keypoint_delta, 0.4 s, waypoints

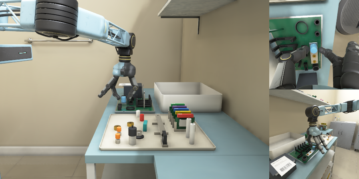R -57 260 1113, -5 100 1, -99 -5 10, 30, tips 0 -28 176, 30 113 167, 0 25 178, -30 112 167. Camera 321, 0 20 98, 100 0 0

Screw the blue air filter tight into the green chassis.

R500500503497501528505500458t500500500i500507495m500500500r500509492
